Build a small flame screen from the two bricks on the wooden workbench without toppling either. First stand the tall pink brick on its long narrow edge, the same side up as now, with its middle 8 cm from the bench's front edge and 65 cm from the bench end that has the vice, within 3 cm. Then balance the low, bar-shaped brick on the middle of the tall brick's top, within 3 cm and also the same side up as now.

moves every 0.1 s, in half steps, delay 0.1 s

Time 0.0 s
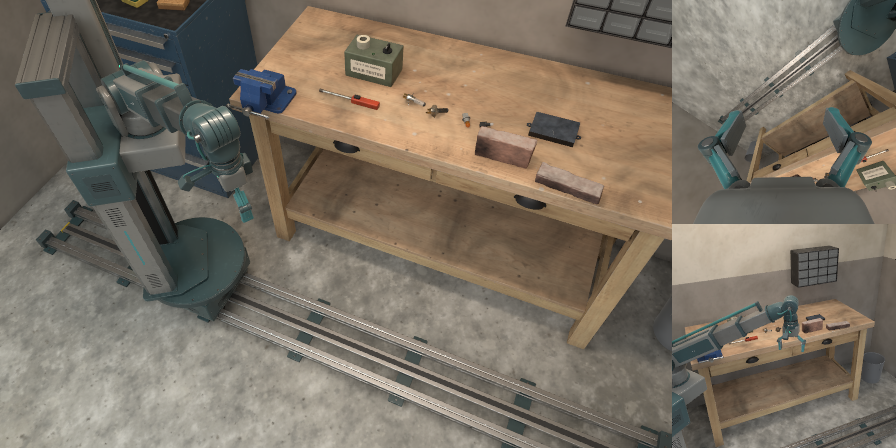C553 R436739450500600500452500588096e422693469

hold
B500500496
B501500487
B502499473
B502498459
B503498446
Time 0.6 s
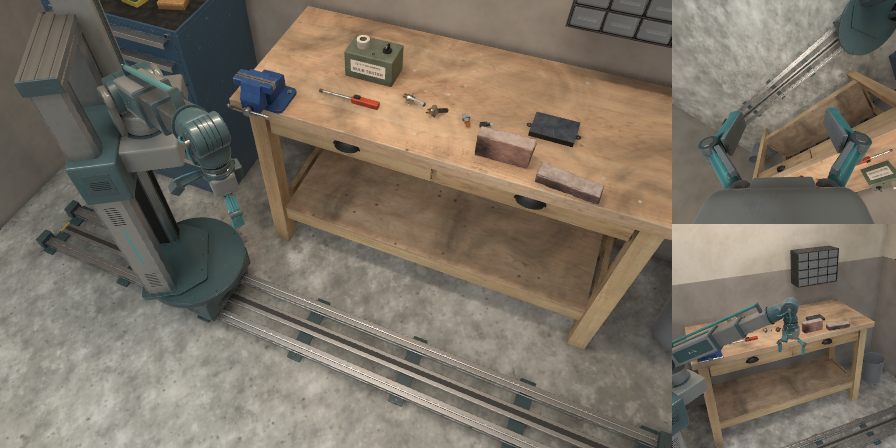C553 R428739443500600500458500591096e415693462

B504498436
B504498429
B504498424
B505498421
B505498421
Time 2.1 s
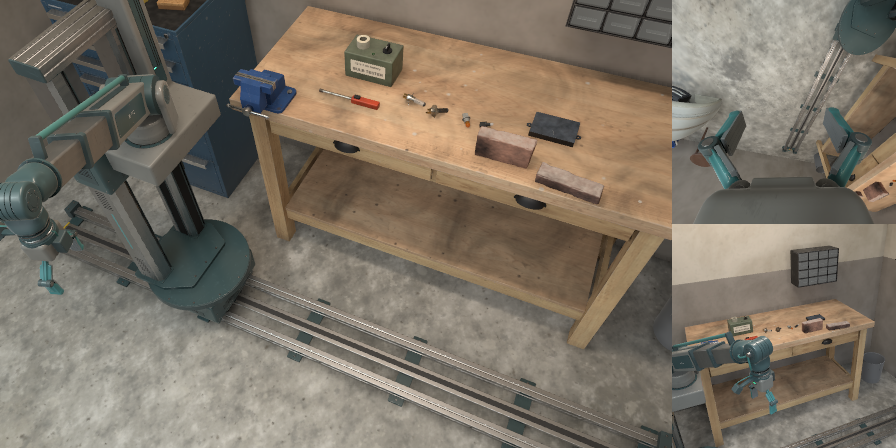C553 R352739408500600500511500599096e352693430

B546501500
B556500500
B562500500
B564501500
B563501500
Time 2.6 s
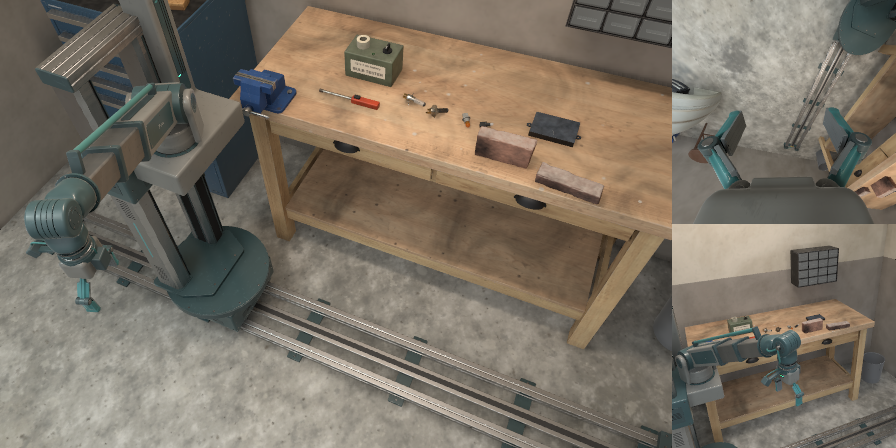C553 R378739396500600500511500599096e378693418

B557501500
B548501500
B536500500
B522500500
hold
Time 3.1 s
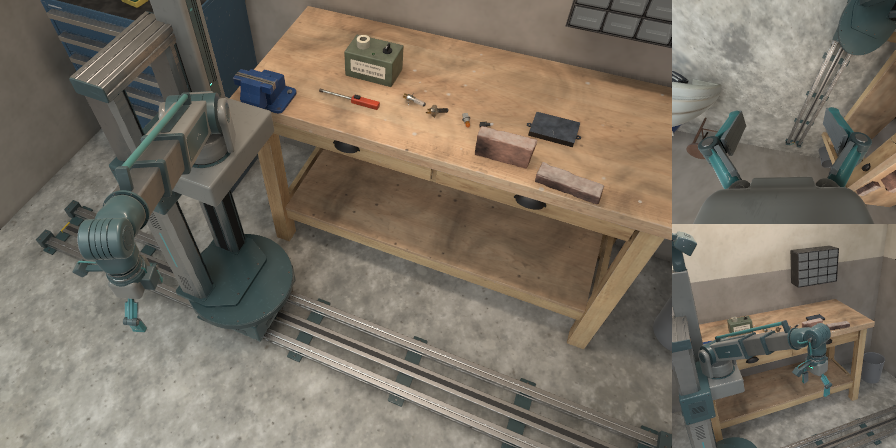C553 R399739386499600500511500599096e398693409

hold
hold
hold
hold
hold
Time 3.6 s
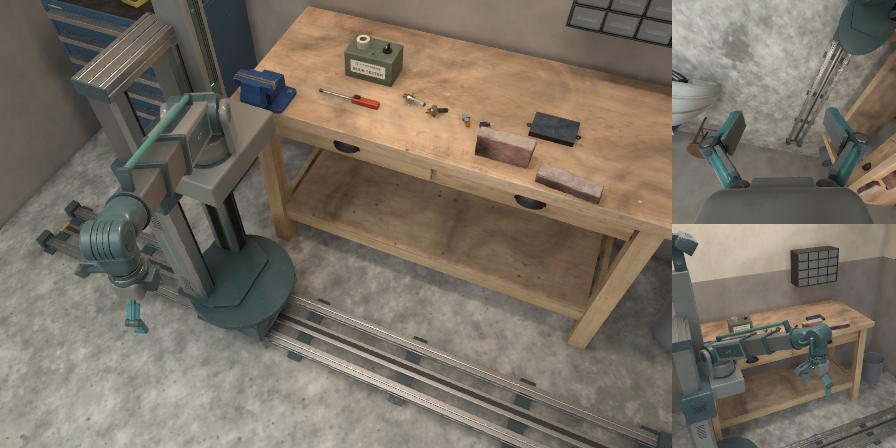C553 R399739386500600500511500599096e398693409

hold
hold
R521504515498492499500
R544508533499484497500
R576514559498472495500
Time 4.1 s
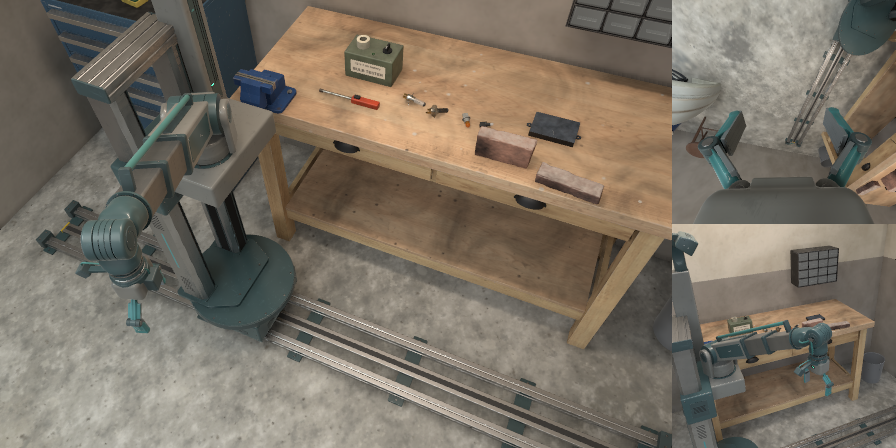C553 R401740388500600499508501600096e400693411

R598518577496464494500
R613522587496460494500
R619524592495456493500
R623524594495456493500
R622524596495456493500
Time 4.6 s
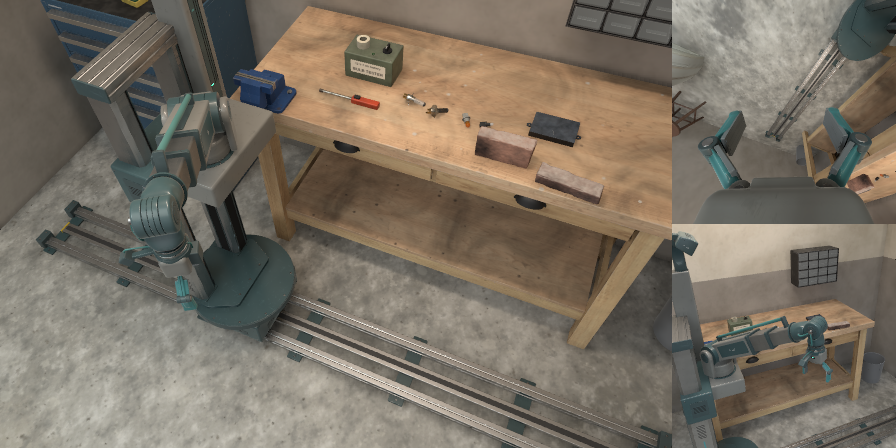C553 R421744403504600497482503598096e415698427

R622524596495456493500
R622524596495454493500
R623524594493454492500
R623524594493454492500
R624524597492456494500
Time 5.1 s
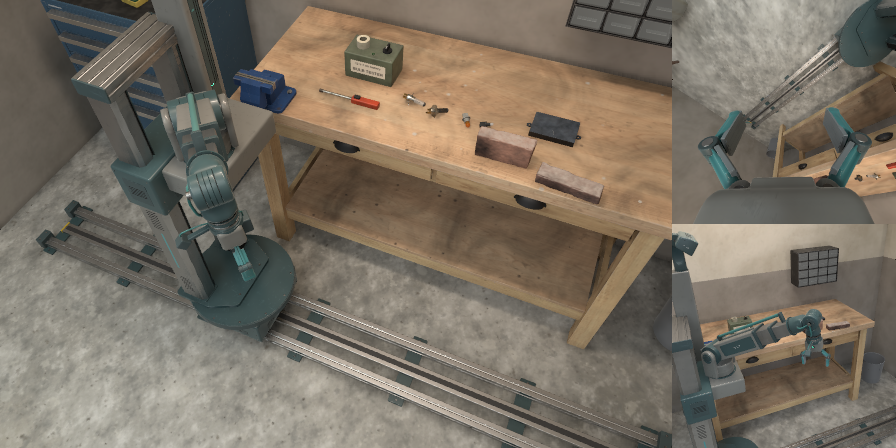C553 R445748421509599495454509589096e431703445

R624524597492456494500
R624524597491456495500
R622524596493456496500
R623524594491456495500
R623524594491456495500
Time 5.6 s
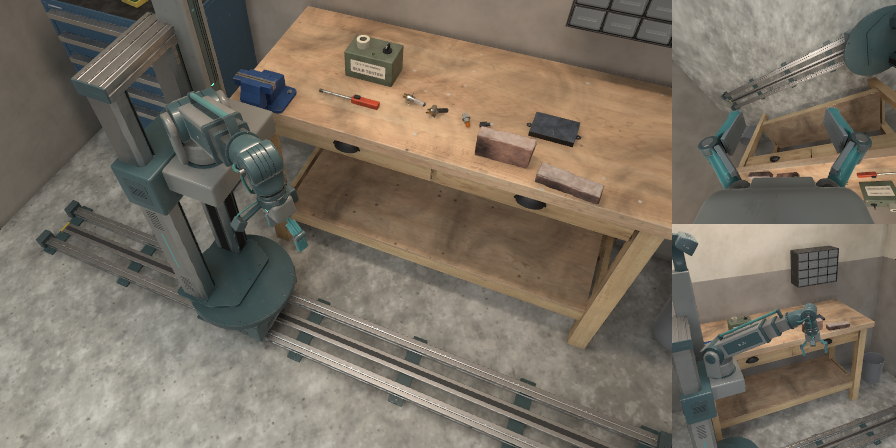C553 R468753440514599493431515571096e448708463

R623522594491454495500
R622522596491454495500
R622522596491454495500
R624524597491456495500
R625524595490456497500
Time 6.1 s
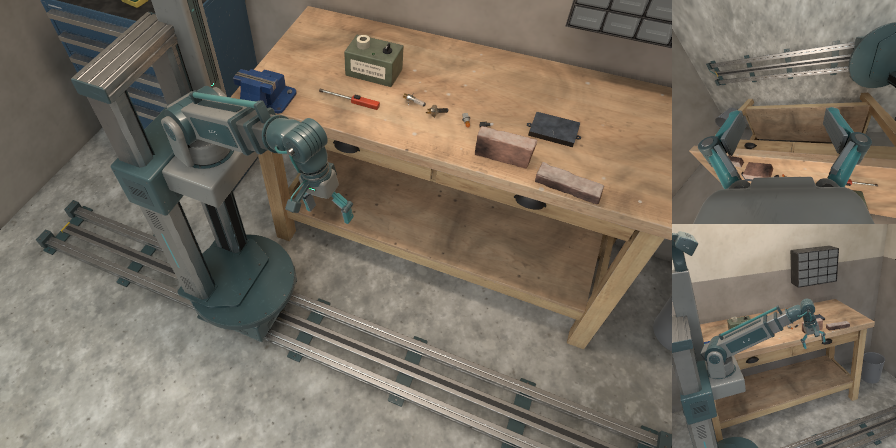C553 R491757458518598491414520546096e464712479

R625524595490456497500
R625522595488456496500
R623524594488456496500
R623524594488456496500
R625524595487456498500
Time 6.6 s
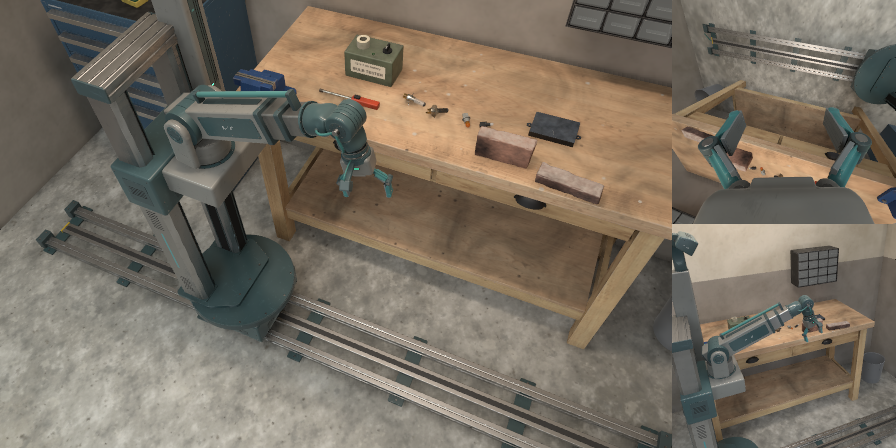C553 R514762476522597489405524518096e482716494

R625524595489456499500
R625524595488456501500
R625522595487456498500
R625522595487456500500
R625522595487456500500
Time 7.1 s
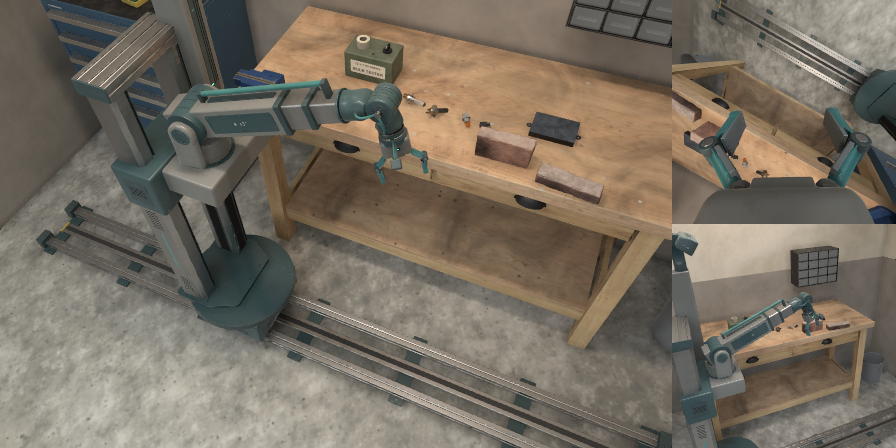C553 R538766494525596488404524488096e501719509

R625524595487458500500
R622524596487458500500
R622524596487458500500
R622524596488456501500
R624524597486456502500
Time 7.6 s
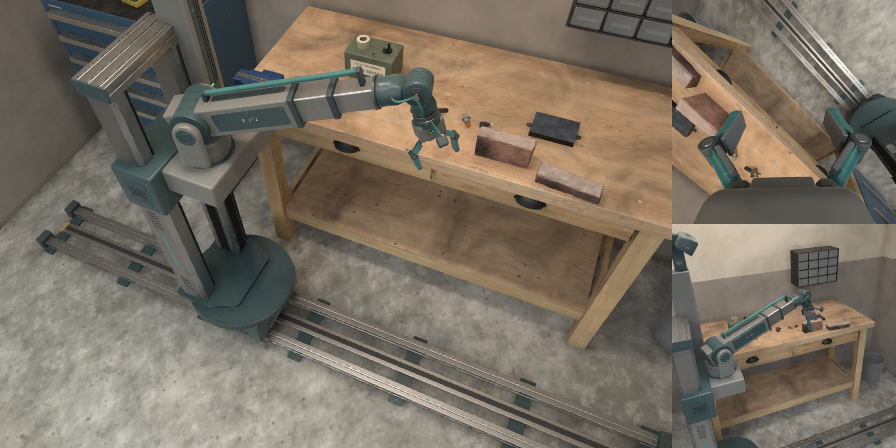C553 R561771512528595487411521460096e521723524

R624524597487456503500
R624524597486458502500
R622522596486458502500
R623524594486458502500
R622524596487458503500
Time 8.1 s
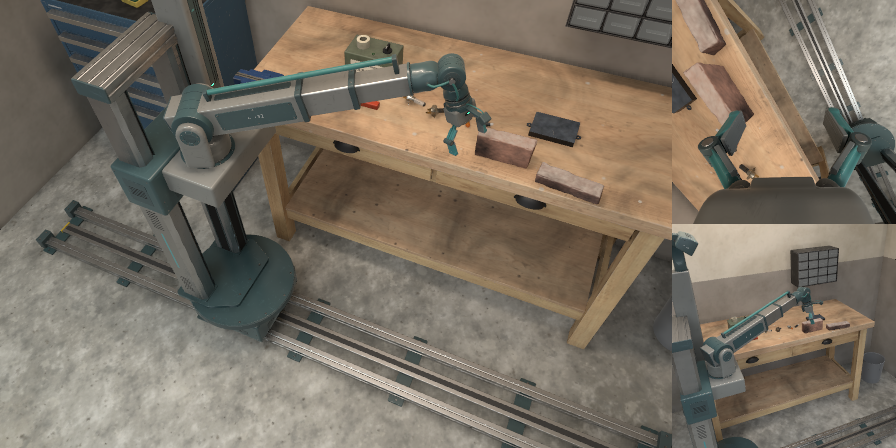C553 R585775531530594486426514435096e543727540

R622526596487458504500
R620532595487458504500
R616540590485458503500
R600548580487460503500
R585552566487464503500
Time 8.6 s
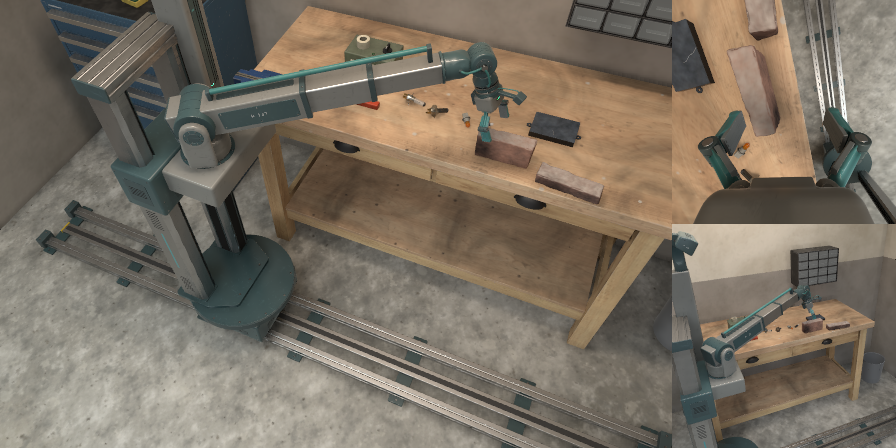C553 R607782548531594485446505416096e564732555

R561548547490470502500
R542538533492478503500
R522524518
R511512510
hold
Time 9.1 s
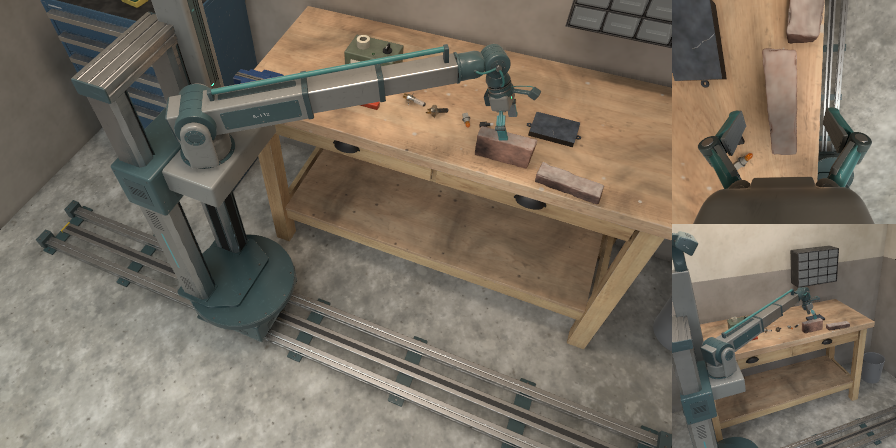C553 R615789555532594485459500409096e572738561

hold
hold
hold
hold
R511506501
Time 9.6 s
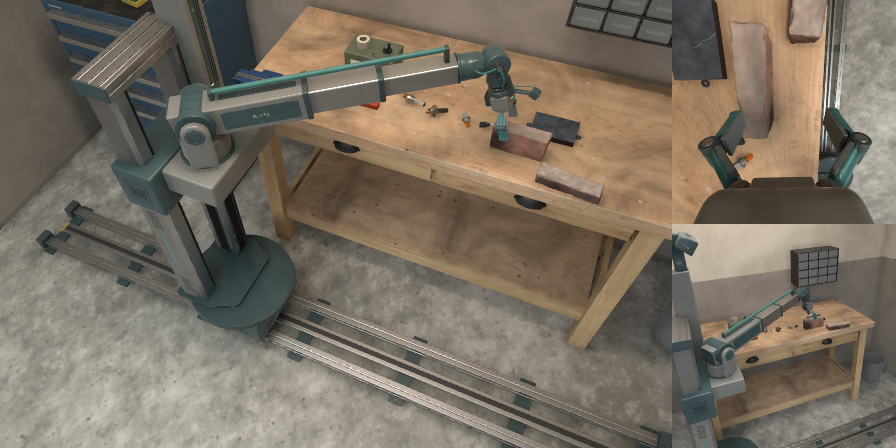C553 R616789555532594485459500409096e573738561

R521512502
R528514503
R526514502500502500500
R517510502
hold
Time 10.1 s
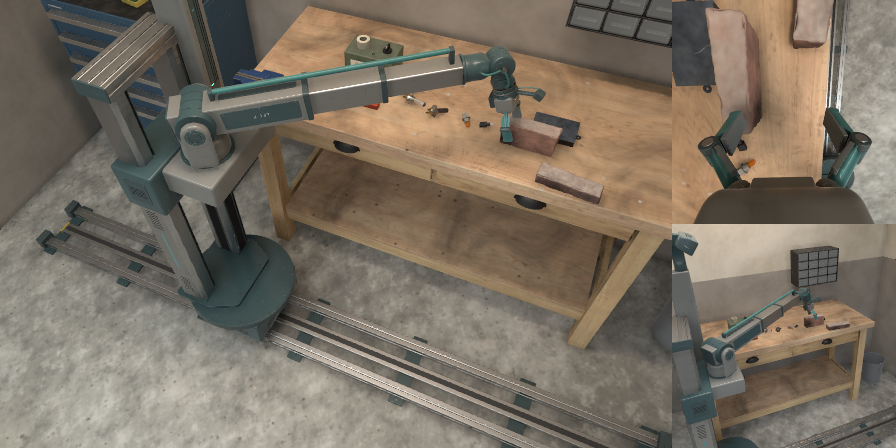C553 R620791555532594485458500409096e577740562

hold
hold
hold
R525502513
R549504527500502500500
R578506542500504500500
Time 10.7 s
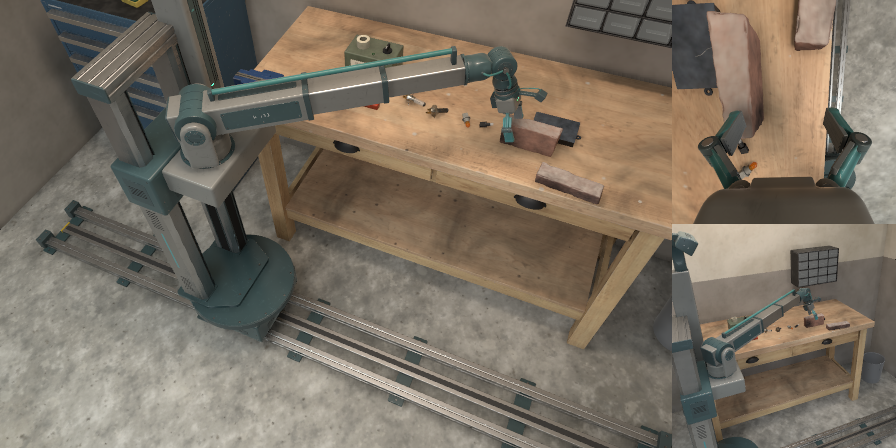C553 R622791557532594485458500409096e579740563

R592508549
R586516546500504500500
R571528541
R547542526
R527554514
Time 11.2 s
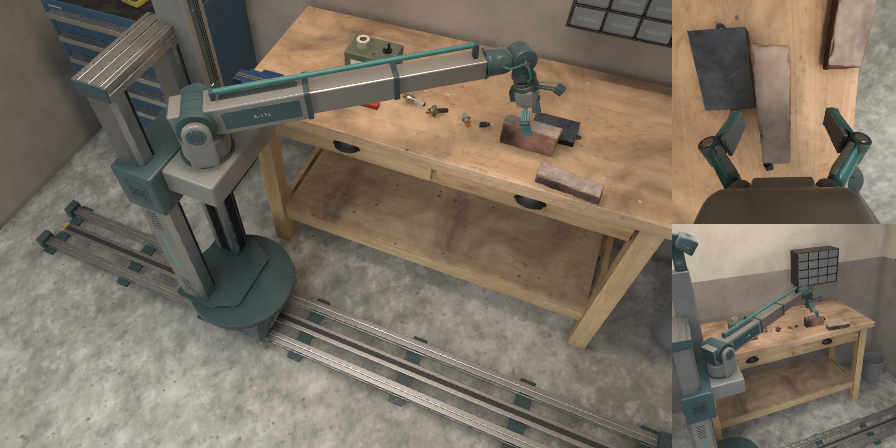C553 R637795565531594484456500410096e595743571

R512558506
R505556503
R504540502
hold
R500510500
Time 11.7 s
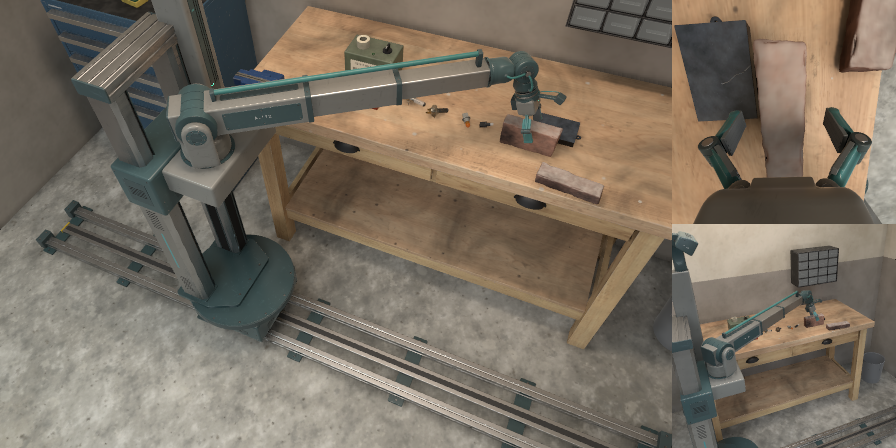C553 R639804566531594484456500410096e596752572

hold
hold
R500504500500502500460
R500506500500502500460
R500508500500500500460
hold
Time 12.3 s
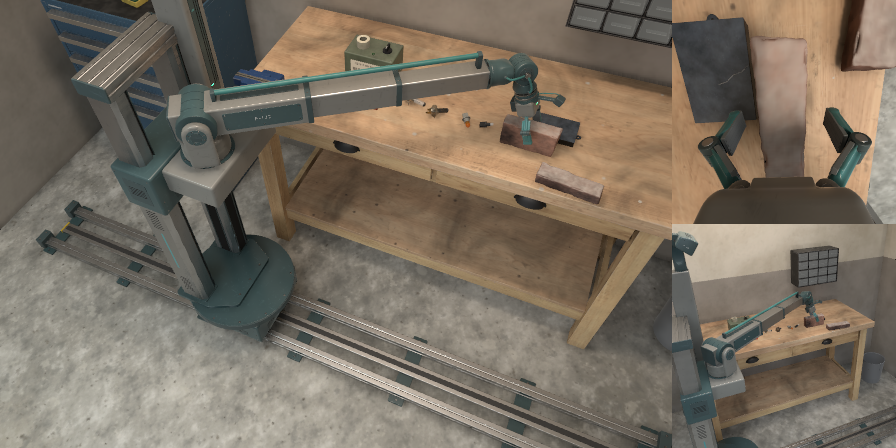C553 R639805566531594484455500411092e596753572

R500502500500500500460
R500500500500500500460
R500500500500500500467
R500496500
R499482497
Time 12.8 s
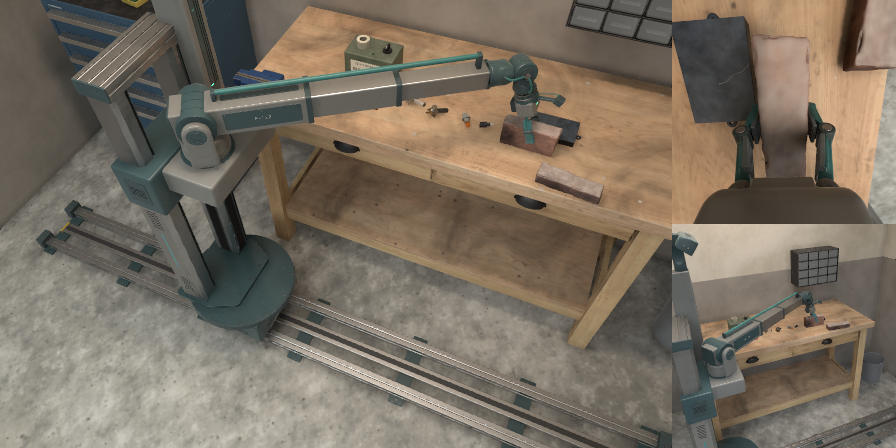C553 R639806566531594484455500411051e596753572

R499462497
R499442497
R498424499
R495422502
R496438503
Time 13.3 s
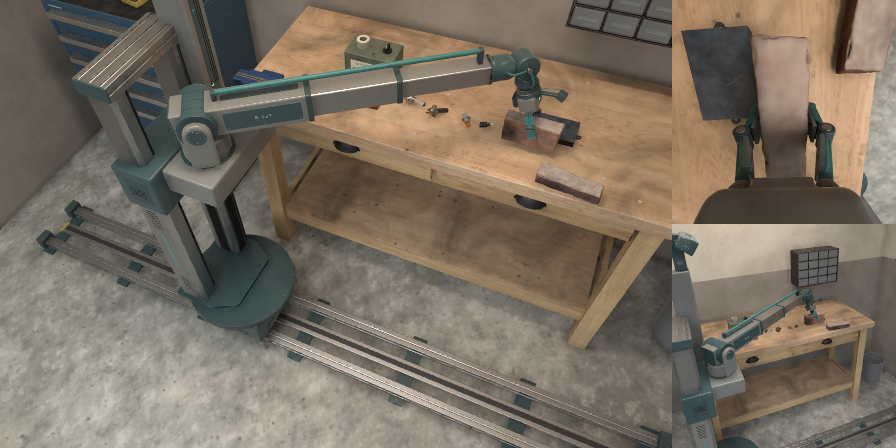C553 R639798566531594484455499411051e596746572

R496456503
hold
hold
hold
hold
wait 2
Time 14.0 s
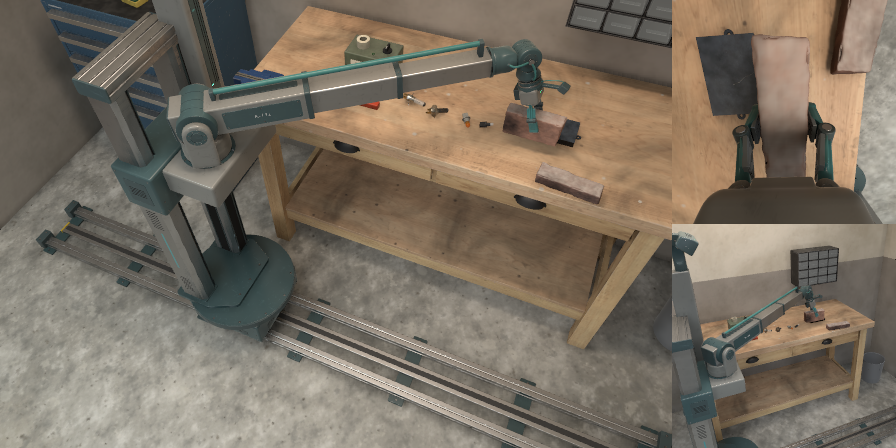C553 R639794566531594484455500410051e596742572

R496486500
hold
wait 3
R472490506
R444490512
R405490519
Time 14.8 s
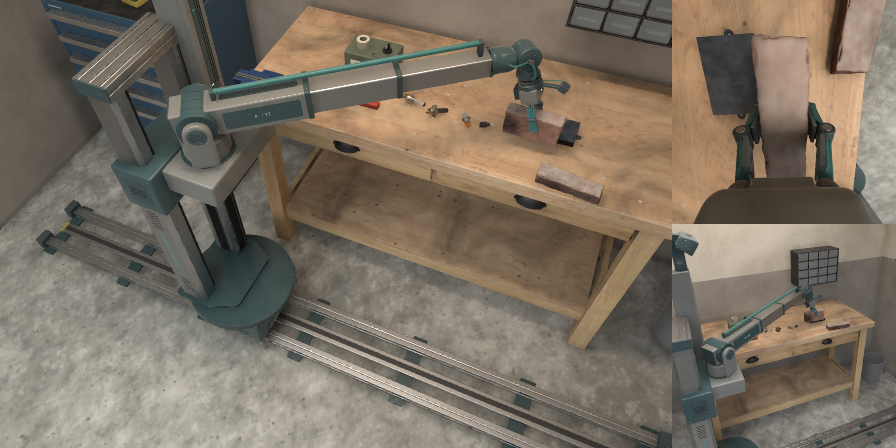C553 R638794566531594484455500410051e594742572

R377490525
R359490529500498500500
R353492533
R351492532
R349492531
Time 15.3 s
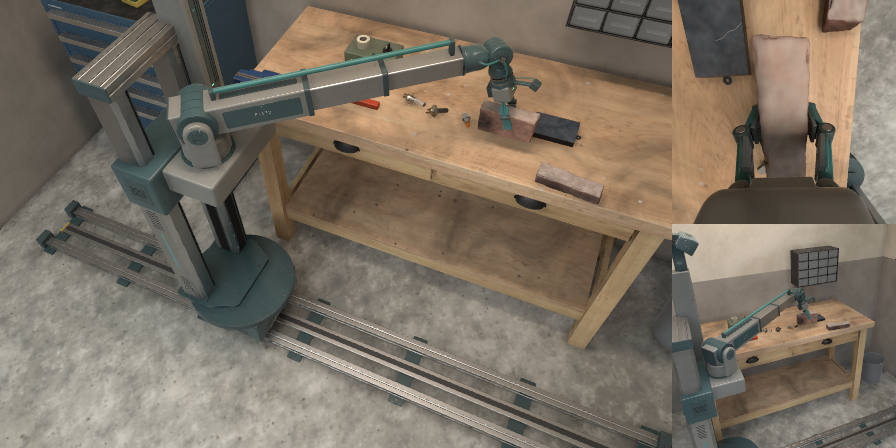C553 R615794571532593484456500410051e569742576

R349492533502498501500
R347492532
R347492532
R349492533500498500500
R349492531
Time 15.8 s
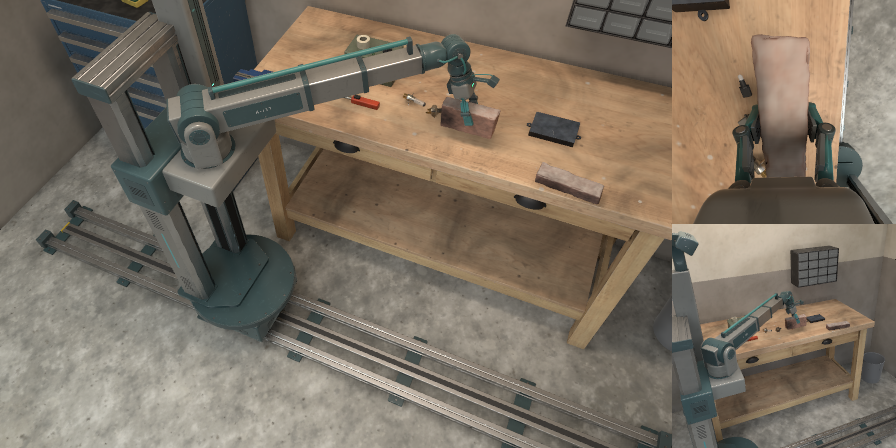C553 R586794577532594485457500410051e541743580

R349494531
R349496531499498502500
R355504529
R377522525
R407540520502498501500
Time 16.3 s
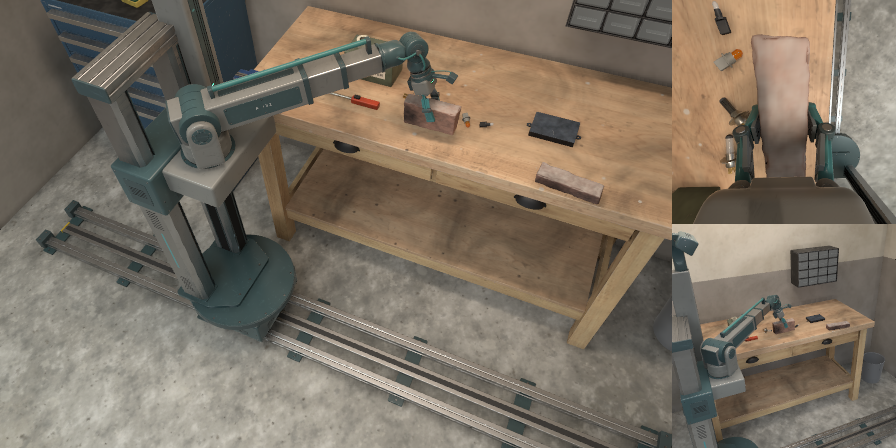C553 R559795583532593485458499409051e514745584

R443548511
R470544507
R485534503
R492524503
R496512500
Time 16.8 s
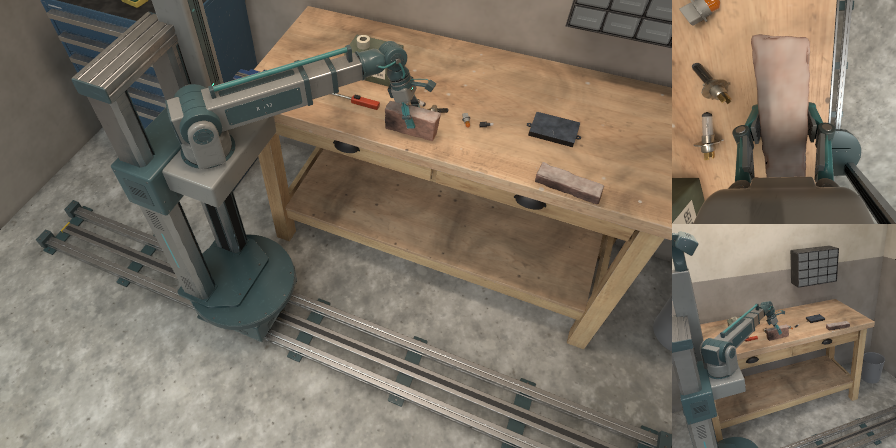C553 R549805585532594486459500409051e507753585

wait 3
R498504499500500500540
R498502499500500500540
R498500499500500500540
R498494499500500500540
R498472499500500500540
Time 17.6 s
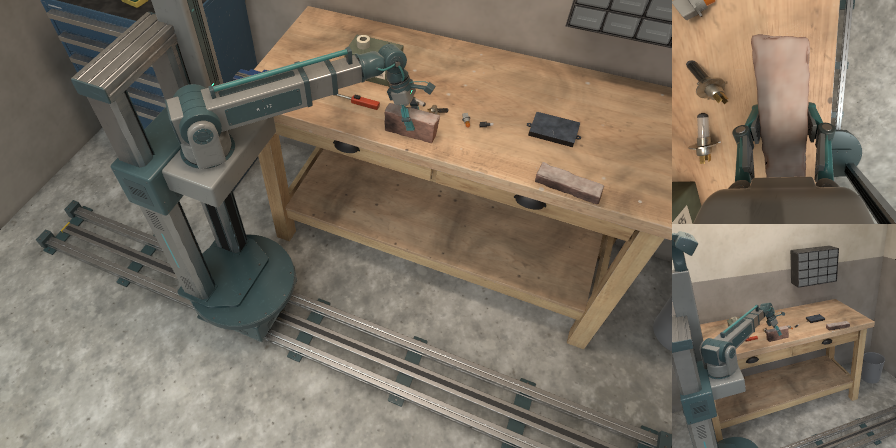C553 R549806585532594485459500409051e507753585

R502444496500500500540
R522418489500502500536
R547406474
R580426453500504500500
R609454436498504499500
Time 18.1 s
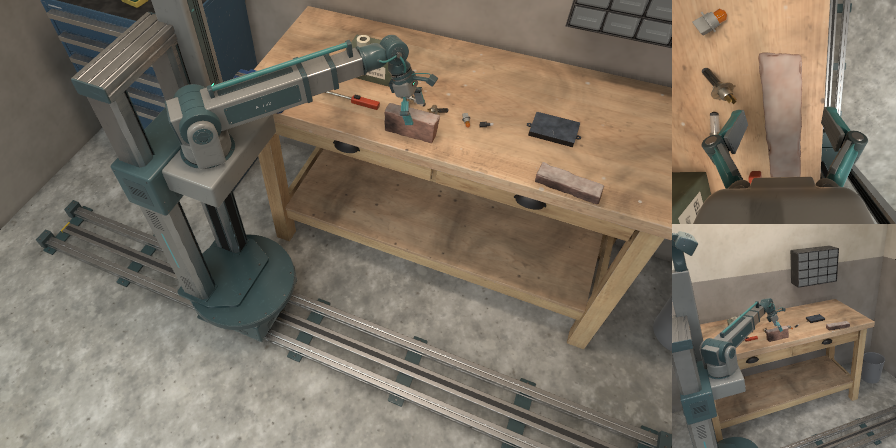C553 R552794583532594485458500409096e512742583

R628480426499506497500
R637492421499506497500
R637498420499506497500
R637498420498506499500
R637500420498506499500
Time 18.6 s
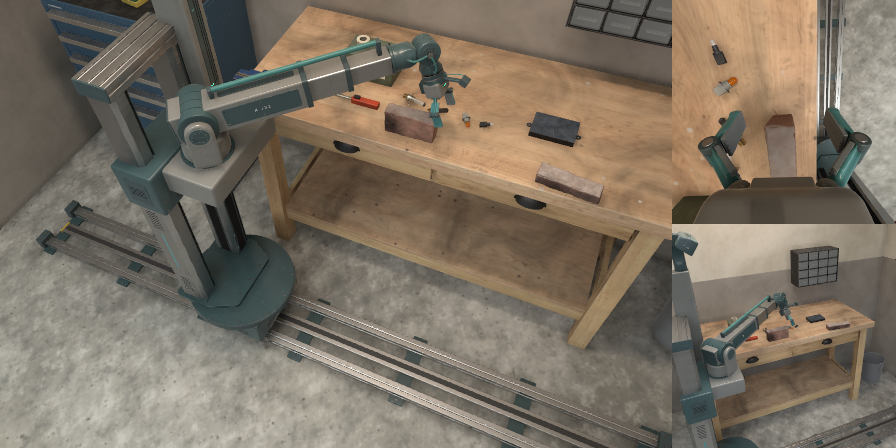C553 R576790569532593484455500411096e536740572

R637500420498506499500
R637502420499506497500
R638504418499508497500
R637508420
R637512420499506497500
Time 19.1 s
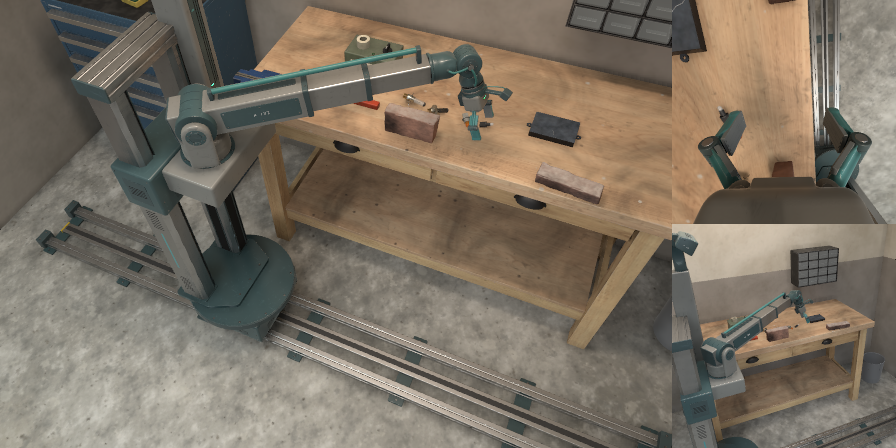C553 R603790554532593482451500413096e562740560

R637518420
R637524421499504497500
R635528421498504499500
R634532422
R635534421498504499500
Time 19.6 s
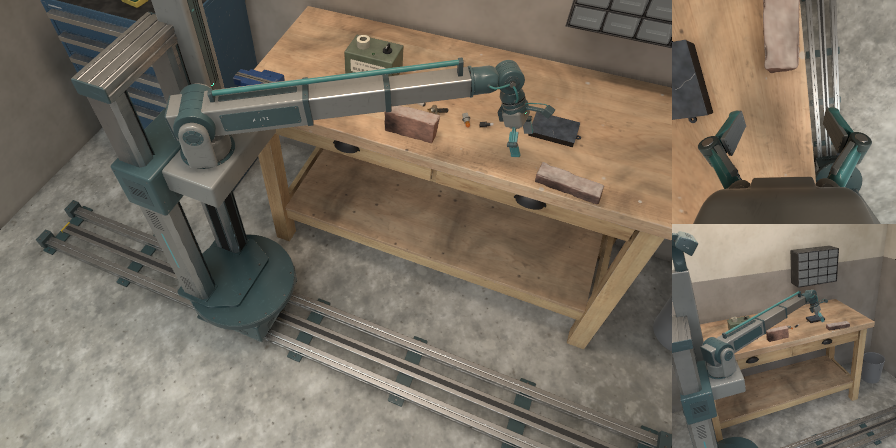C553 R629794539532593481449500414096e588744548

R631536423
R619534430
R605528439501502498500
R579520455
R556516466
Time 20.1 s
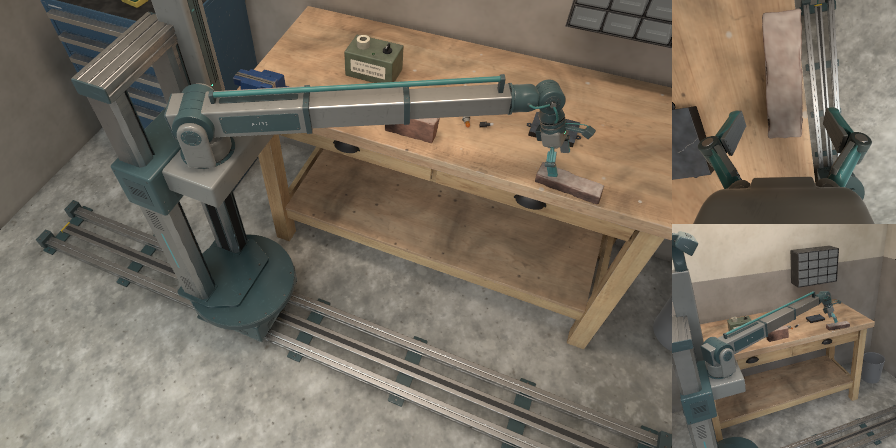C553 R652800526532593480447500415096e610749537

R532510481
hold
hold
hold
hold
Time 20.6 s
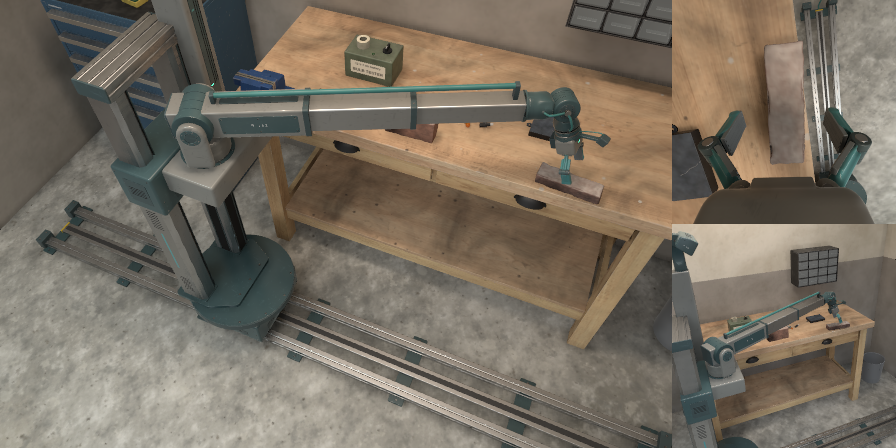C553 R658802522532593480447500415096e614750535

hold
hold
R502502501
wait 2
R503520499500502500500
R504536497
R504550497
R505552496
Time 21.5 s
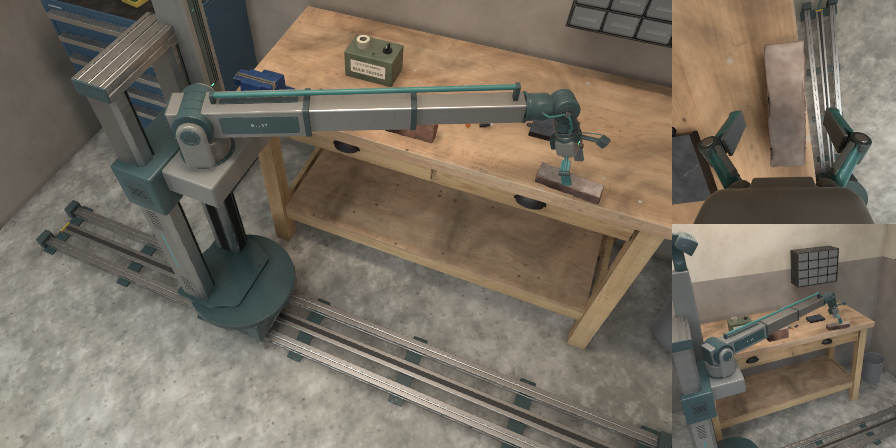C553 R658805522532593480446500416096e615754535

R504544497
R504538497
R503526499
hold
hold
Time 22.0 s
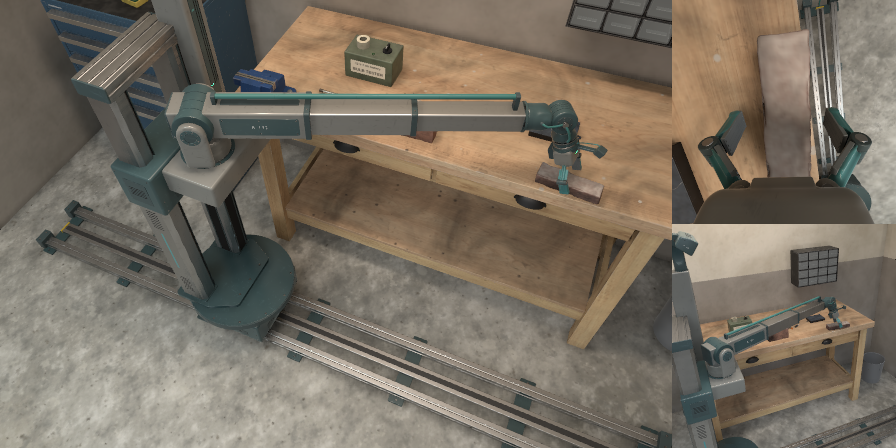C553 R659813522532593480446500416096e616760534

hold
R500504500500500500460
R500506500500500500460
R500506500500500500460
hold
R500502500500500500460
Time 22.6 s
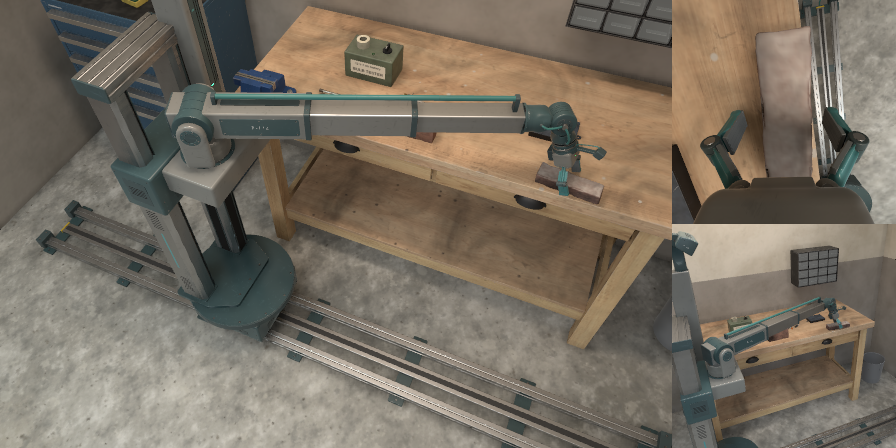C553 R659814522532593480446500416084e616761534

R500502500500500500461
hold
R501498503
R501480503
R501460503
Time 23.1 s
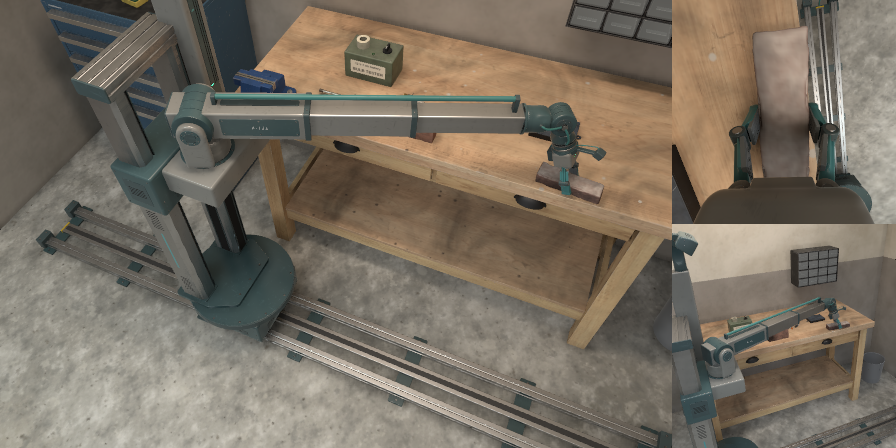C553 R659814521532593480446500416057e615761534

R501436503
R500420500
R497422501
R497440501
R497460501
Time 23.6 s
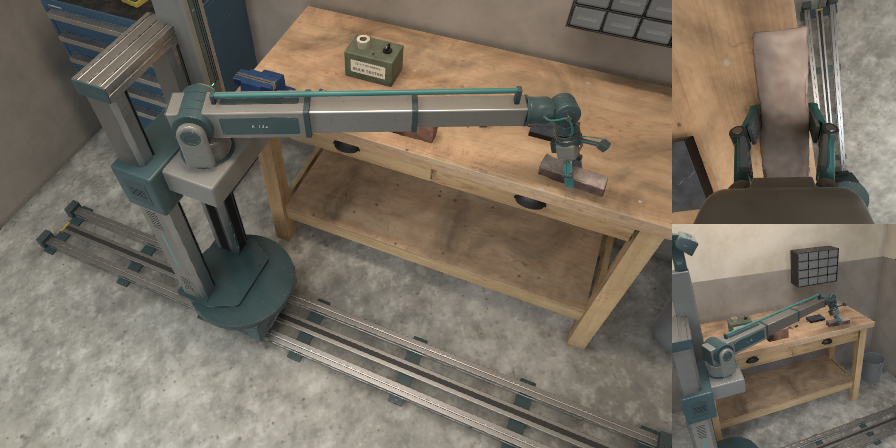C553 R659804522532593480446500416057e616751534

R497476501
hold
hold
hold
hold
hold
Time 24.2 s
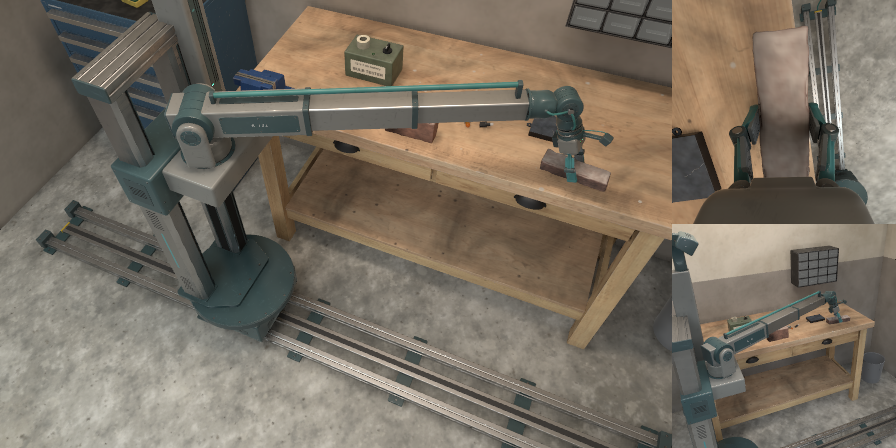C553 R659801522532593480446500416057e616749535

R497492501
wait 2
R473486513
R450480528500498500500
R415472549
R389466564498496499500
R372462571500496500500
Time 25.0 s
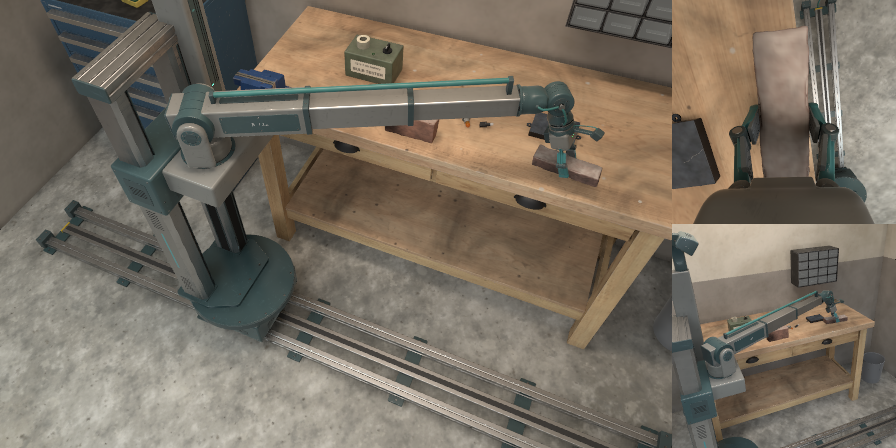C553 R649798527532593480447500415057e606746540

R364460577500494500500
R363460579500494500500
R363462579500494500500
R362462578
R361460579500496500500
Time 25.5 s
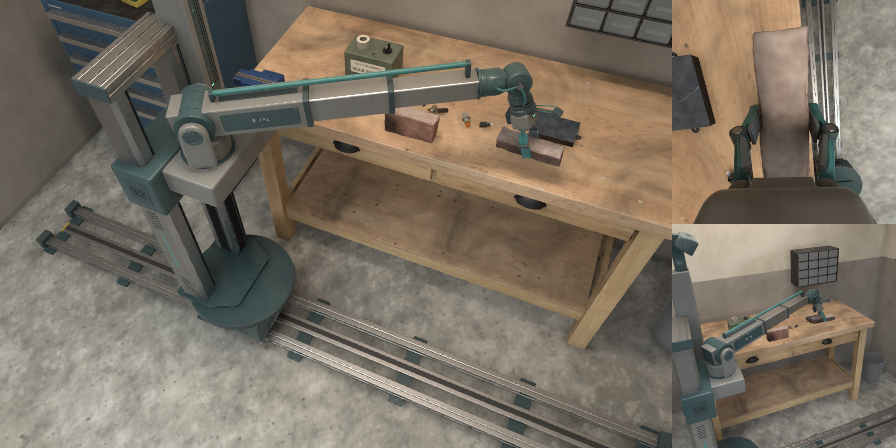C553 R624792542533592481450500413057e580741552

R361462579500496500500
R363466580500494500500
R361470579
R361474579502494501500
R361478579502494501500
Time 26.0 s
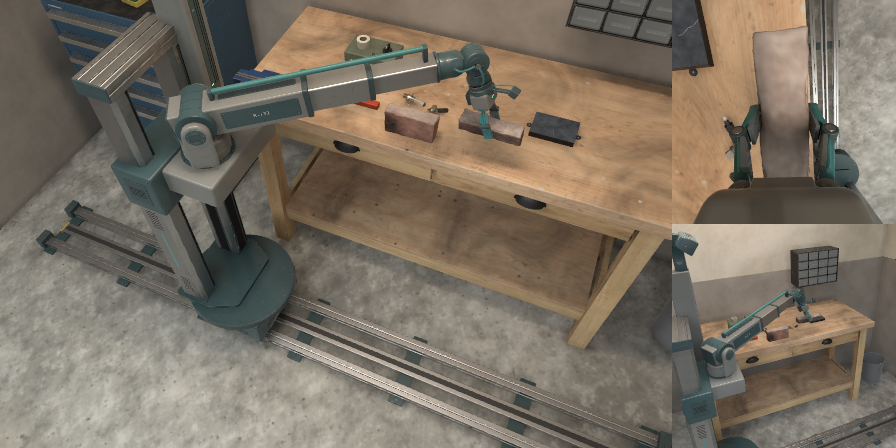C553 R597786557534592482453500412057e553736564

R360484581
R361488579499494502500
R360490581
R358492580500494500500
R361494579
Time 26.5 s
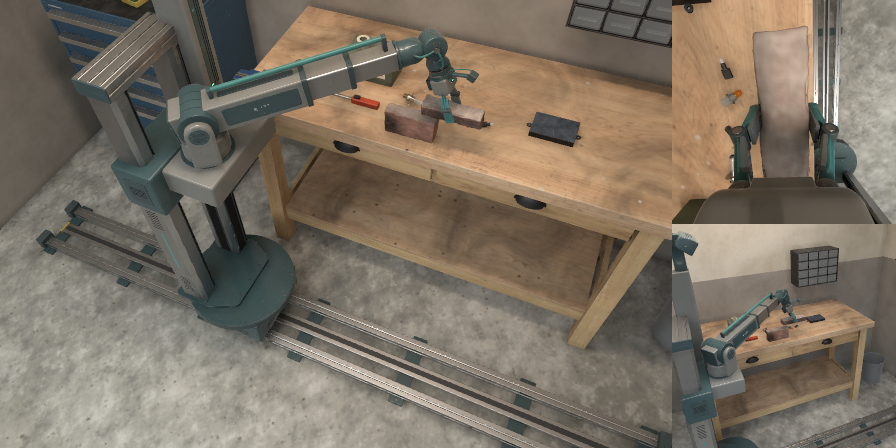C553 R571784572534592483456500410057e527735576

R368502574500494500500
R381512567
R409526550
R440538534
R469542518502498501500
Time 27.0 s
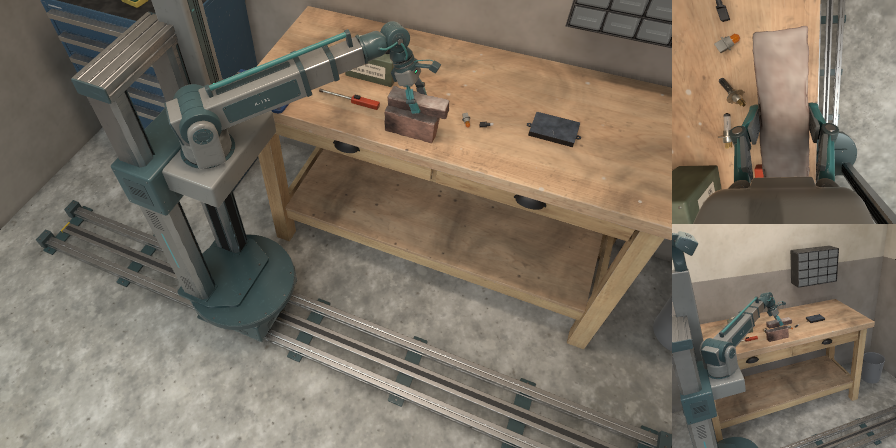C553 R550788584535592483458499409057e507739585

R485538508
R494522504
R497510501
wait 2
R498504499500500500539
hold
R498500499
R498496499
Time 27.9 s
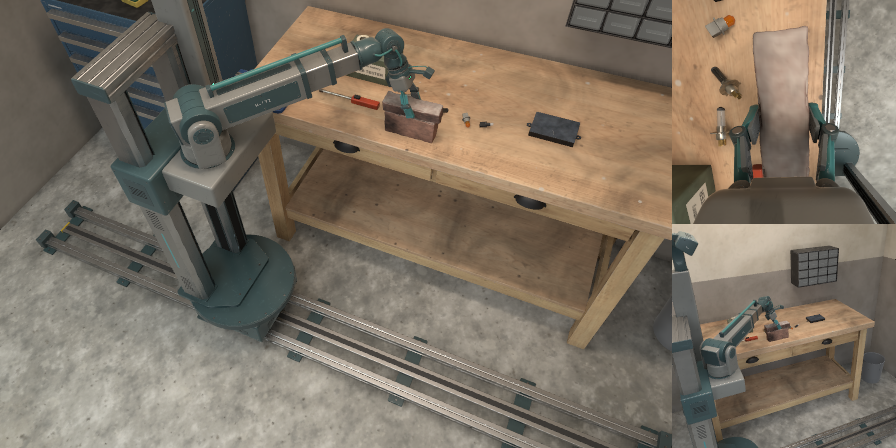C553 R548792585535592485459500409057e505743585

R498474499
R496446500
R482414495
R466398492
R445408485
R431428481
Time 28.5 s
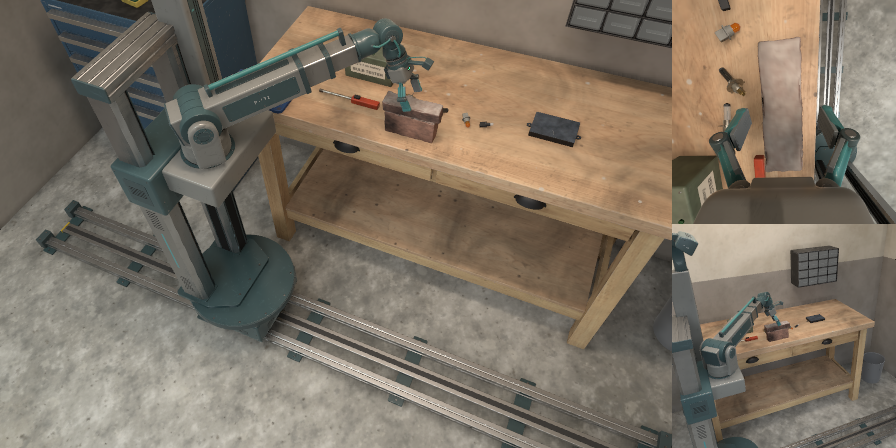C553 R546780584535592485459500409096e502731584

R435454483
R448472487
hold
hold
R495498497
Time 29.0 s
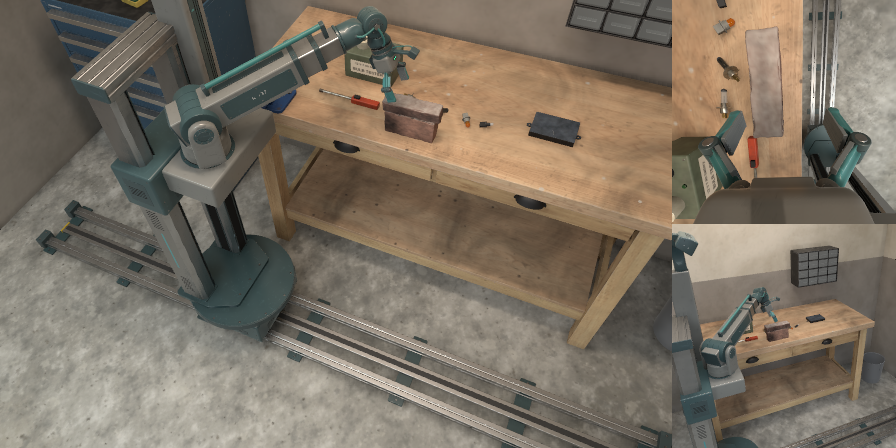C553 R535772582535592485459500409096e493726582

R498500499
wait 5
R502502501
hold
hold
R500500500
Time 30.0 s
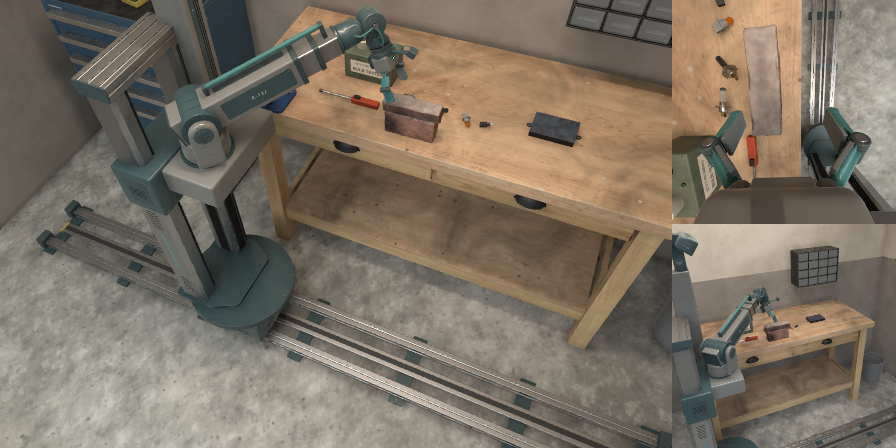C553 R535772582535592484459500409096e493727582

hold
hold
hold
hold
hold
